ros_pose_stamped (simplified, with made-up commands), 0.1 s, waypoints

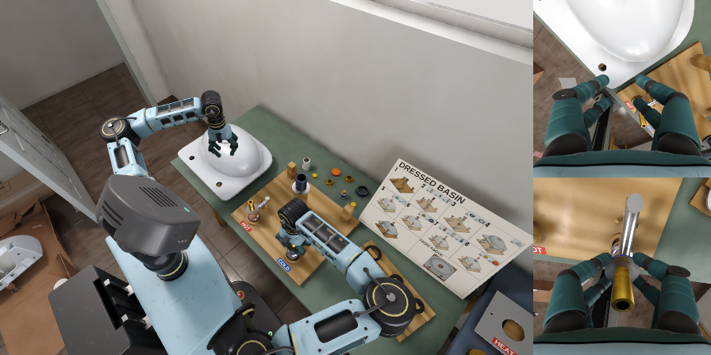R 364 -49 138, 0 -1 -100, 19 -98 1, 26, tips 19 -21 129, 19 21 130, -19 22 130, -19 -22 130. L 411 371 248, 0 0 -100, 81 -59 0, 33, tips 19 25 131, 19 -25 131, -19 -25 131, -19 25 131. Base. Camera 111 -288 1013, 35 47 -81, 74 -67 -7
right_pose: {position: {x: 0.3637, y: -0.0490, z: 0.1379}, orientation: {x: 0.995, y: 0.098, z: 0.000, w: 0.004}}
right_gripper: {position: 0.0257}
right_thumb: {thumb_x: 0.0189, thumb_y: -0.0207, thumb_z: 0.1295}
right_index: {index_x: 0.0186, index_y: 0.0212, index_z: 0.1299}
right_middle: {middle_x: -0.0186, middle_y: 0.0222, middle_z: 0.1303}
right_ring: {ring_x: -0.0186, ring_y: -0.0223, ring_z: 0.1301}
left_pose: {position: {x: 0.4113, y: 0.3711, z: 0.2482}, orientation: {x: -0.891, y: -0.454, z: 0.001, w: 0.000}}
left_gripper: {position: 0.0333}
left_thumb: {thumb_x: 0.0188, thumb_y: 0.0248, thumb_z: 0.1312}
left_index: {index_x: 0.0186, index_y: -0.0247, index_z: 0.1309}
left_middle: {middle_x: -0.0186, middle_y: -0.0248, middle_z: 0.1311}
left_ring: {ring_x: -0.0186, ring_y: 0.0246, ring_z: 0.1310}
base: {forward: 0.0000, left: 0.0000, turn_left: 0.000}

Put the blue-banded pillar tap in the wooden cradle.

right_pose: {position: {x: 0.3643, y: -0.0470, z: 0.1385}, orientation: {x: 0.995, y: 0.098, z: 0.001, w: 0.002}}
right_gripper: {position: 0.0111}
right_thumb: {thumb_x: 0.0182, thumb_y: 0.0009, thumb_z: 0.1207}
right_index: {index_x: 0.0186, index_y: -0.0127, index_z: 0.1119}
right_middle: {middle_x: -0.0186, middle_y: -0.0137, middle_z: 0.1113}
right_ring: {ring_x: -0.0176, ring_y: 0.0137, ring_z: 0.1111}
left_pose: {position: {x: 0.4115, y: 0.3713, z: 0.2481}, orientation: {x: -0.893, y: -0.451, z: 0.003, w: 0.001}}
left_gripper: {position: 0.0340}
left_thumb: {thumb_x: 0.0188, thumb_y: 0.0250, thumb_z: 0.1312}
left_index: {index_x: 0.0186, index_y: -0.0255, index_z: 0.1309}
left_middle: {middle_x: -0.0186, middle_y: -0.0247, middle_z: 0.1311}
left_ring: {ring_x: -0.0186, ring_y: 0.0249, ring_z: 0.1311}
base: {forward: -0.0007, left: 0.0002, turn_left: 0.000}
